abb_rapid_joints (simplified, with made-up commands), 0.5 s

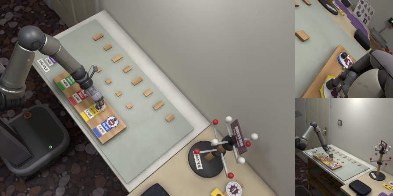R joints 144 -8 -10 127 102 39 -19, 395 -324 61, 10 -24 -97, -2 -97 24, 0, tips 18 37 67, 15 40 105, 5 37 62, -9 34 56. Torso joints 707. Base. Camera 110 -797 1314, 35 25 -90, 76 -64 11
MoveAbsJ [143.6,-8.3,-10.2,126.9,102.4,38.9,-18.5], v10, fine, tool0;
g_MoveTo 0.0;
Set_thumb [17.9,36.8,67.5];
Set_index [14.7,40.3,104.7];
Set_middle [5.2,36.6,62.4];
Set_ring [-8.6,34.0,55.5];
Set_torso [707.4];
Set_base [0.0,0.0,0.0];

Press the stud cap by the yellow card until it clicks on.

MoveAbsJ [144.9,-7.1,-10.0,127.2,103.3,39.0,-21.1], v20, fine, tool0;
Set_thumb [17.9,36.9,67.2];
Set_index [14.7,38.5,103.7];
Set_middle [5.2,36.6,62.3];
Set_ring [-8.0,34.1,55.8];
Set_torso [705.9];
